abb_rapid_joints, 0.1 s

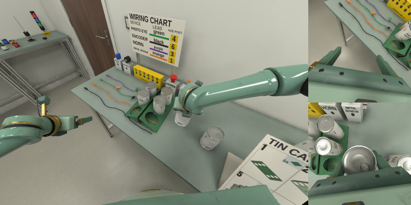R joints 95 40 -111 126 82 -101 -36, 439 -187 1019, 45 -18 -87, -35 -94 1, 74. L joints 13 69 -28 134 52 -74 -108, 436 313 1019, 67 -7 -74, -10 -100 0, 106. Torso joints 413. Base. Camera 121 -7 1448, 66 -6 -75, -10 -100 0
T_ROB_R: MoveAbsJ [95.1,40.4,-110.7,125.8,82.4,-101.1,-35.8], vmax, fine, tool0;
T_ROB_R: g_MoveTo 74.2;
T_ROB_L: MoveAbsJ [13.2,69.5,-27.6,133.6,52.0,-73.7,-107.7], vmax, fine, tool0;
T_ROB_L: g_MoveTo 105.9;
Set_torso [412.7];
Set_base [0.0,0.0,0.0];

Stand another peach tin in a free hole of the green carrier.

T_ROB_R: MoveAbsJ [94.5,33.6,-109.2,124.7,82.2,-100.5,-39.0], vmax, fine, tool0;
T_ROB_R: g_MoveTo 64.2;
T_ROB_L: MoveAbsJ [13.0,69.6,-27.5,133.5,51.9,-73.4,-107.8], vmax, fine, tool0;
Set_base [-0.1,-0.2,0.0];
